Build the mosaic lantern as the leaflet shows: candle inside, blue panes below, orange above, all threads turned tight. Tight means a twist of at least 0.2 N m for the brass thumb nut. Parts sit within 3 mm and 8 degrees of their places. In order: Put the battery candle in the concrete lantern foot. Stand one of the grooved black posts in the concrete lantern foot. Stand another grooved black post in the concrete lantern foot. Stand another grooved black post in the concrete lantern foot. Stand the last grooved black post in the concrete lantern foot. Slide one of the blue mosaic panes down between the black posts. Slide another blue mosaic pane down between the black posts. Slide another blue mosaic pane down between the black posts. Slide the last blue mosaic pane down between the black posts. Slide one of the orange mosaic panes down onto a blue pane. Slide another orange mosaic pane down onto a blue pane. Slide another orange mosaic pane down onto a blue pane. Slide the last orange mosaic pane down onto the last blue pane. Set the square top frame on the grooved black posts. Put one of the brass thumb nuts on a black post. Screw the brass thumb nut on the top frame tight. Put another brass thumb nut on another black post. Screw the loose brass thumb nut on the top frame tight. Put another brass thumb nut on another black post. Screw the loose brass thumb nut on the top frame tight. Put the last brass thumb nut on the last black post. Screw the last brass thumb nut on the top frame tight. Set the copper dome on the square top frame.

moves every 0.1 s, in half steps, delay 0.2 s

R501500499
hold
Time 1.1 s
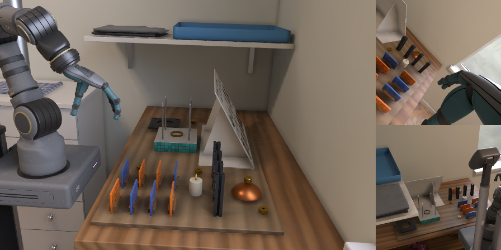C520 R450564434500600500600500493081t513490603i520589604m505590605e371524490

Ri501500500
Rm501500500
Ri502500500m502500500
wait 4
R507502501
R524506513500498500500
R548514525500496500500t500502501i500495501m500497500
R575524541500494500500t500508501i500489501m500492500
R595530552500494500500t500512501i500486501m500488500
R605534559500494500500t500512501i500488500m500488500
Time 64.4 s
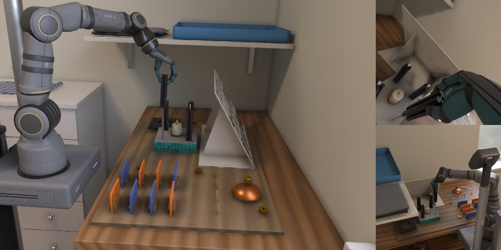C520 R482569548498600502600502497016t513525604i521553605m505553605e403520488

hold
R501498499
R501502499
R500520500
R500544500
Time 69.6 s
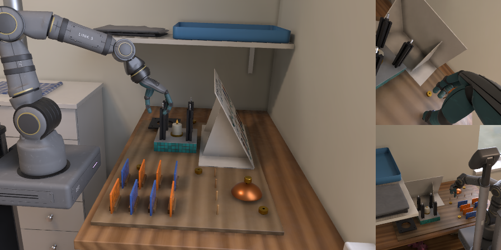C520 R479586513498600502600502497036t513515604i520563605m505563605e381521487

B485537500
B481547500
R500500503 B479554499
B477558499
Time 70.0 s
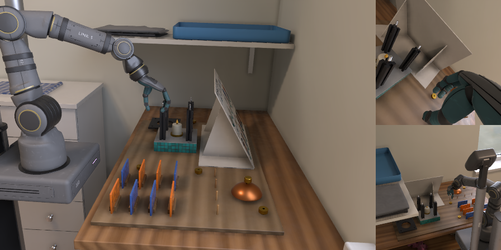C520 R476586522498600502600502497036t513515604i520563605m505563605e378521496

B477559499
B478556500
B480550500
B484541500
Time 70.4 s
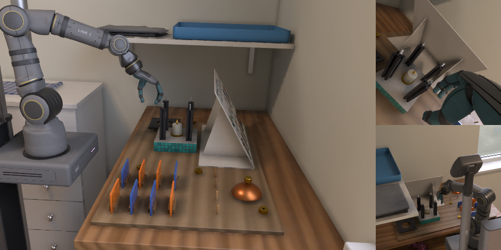C520 R468586547498600502600502497036t513515604i520563605m505563605e370521521

B488530500
B493517500
hold
hold
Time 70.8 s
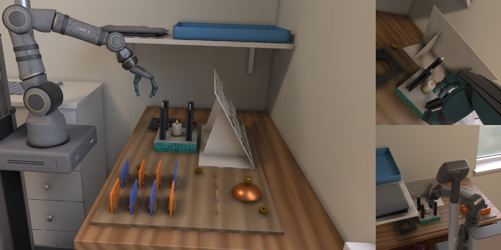C520 R462586565498600502600502497036t513515604i520563605m505563605e364521539

hold
hold
hold
hold
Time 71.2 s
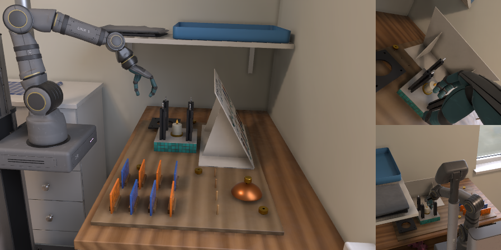C520 R462586566498600502600502497036t513515604i520563605m505563605e364521541

R507506476
R514516452t500503500i500497500m500498500
R521526422t500505500i500495500m500496500
R525532401t500505500
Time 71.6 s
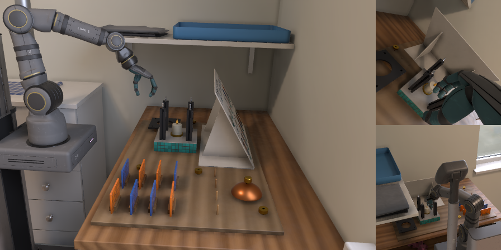C520 R462586566498600502600502497036t513515604i520563605m505563605e364521540

R525536390499502499500t500505500i500496500m500496500
R523538387t500501500i500499500m501500500
R517538387t500507498i499497499m500497499
R513538385t500501500i500499500m500501500
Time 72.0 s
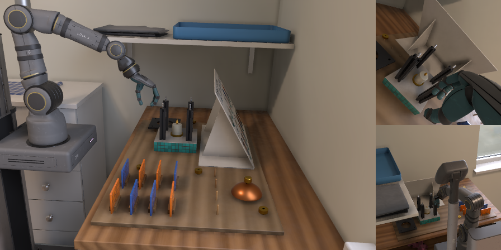C520 R466592549498600502600502497027t513520604i520558605m505559605e367520538

R506540384t500506499i499497500m500497500
R497540384t501511497i499495499m500495499
R490540385t500499500i500501500m500501500
R483540387497500497500m500500501
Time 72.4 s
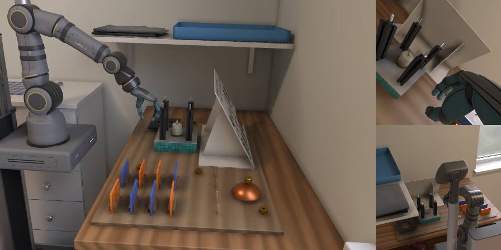C520 R469599528499600502600501496021t513523604i520556605m505558605e373519535

R474542390t499493502i501503501
R467542391
R460542393497500500500
R459540397
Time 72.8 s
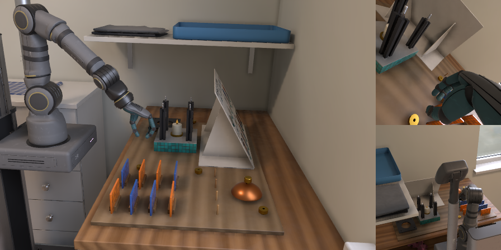C520 R466607507500600502600500496021t513524604i520556605m505557605e379519531

R463532415497502500500
R474524438
R486514466
hold
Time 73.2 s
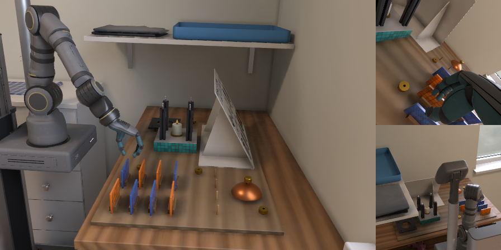C520 R459614488500600501600500496022t513522604i520556605m505556605e388520530

R500500497
hold
hold
hold
hold
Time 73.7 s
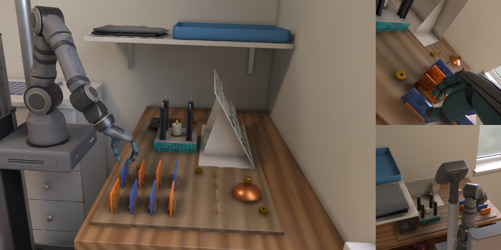C520 R457616484500600500600500495022t513522604i520556605m505556605e391521529

R500500503
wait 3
R503518500
R504534499500498500500t500503500i500497500m500497500
R501540499t500505500i500495500m500495500
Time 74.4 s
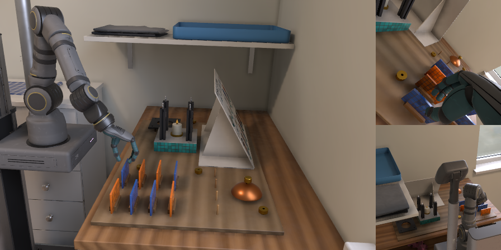C520 R456616484500600500600500495022t513522604i520556605m505556605e391520529

R501534499t500505500i500495500m500495500
R500520500t500504500i500494500m500495500
Rt500504500i500494500m500495500
Rt500504500i500494500m500494500
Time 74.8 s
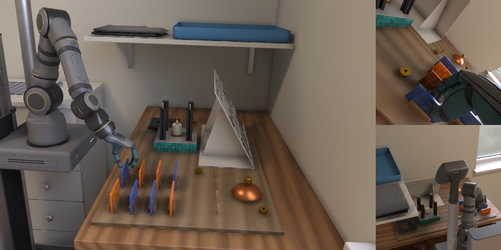C520 R457622484500600500600500496014t513526604i520552605m505552605e397522528

Rt500504500i500494500m500494500
Rt500504500i500494500m500494500
Rt500501499i499498499m500499499
Rt500505498i499498498m500499498
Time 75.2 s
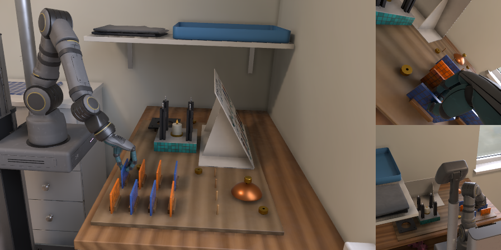C520 R457623484500600500600500496004t513530605i520546606m505546606e398522528

Ri499499499
Rt501507498i500497499m500497499
Rt501505499
hold
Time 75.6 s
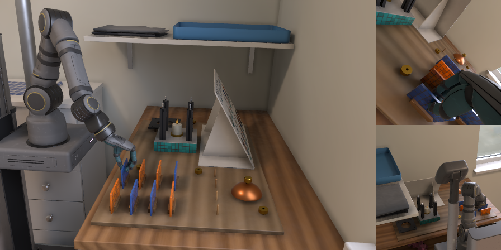C520 R457623484500600500600500496002t513530604i520545605m506545605e398522528

R501496499
R501476501
R506450506
R520428528
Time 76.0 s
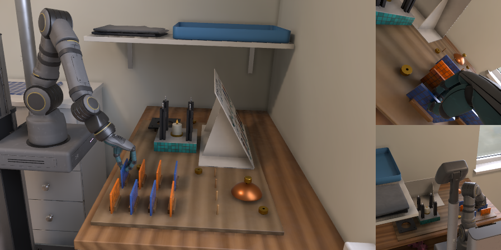C520 R457623484500600500600500496002t513530605i521545605m506545605e398522528

R537416554
R551418576
R558424586
R561434592
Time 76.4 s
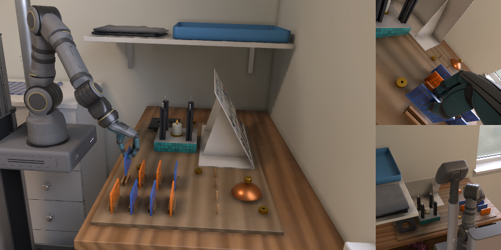C520 R460612489500600500600500496002t513530605i521544605m506545605e387520530

R564438595
R565442596
R564444598
R565448599
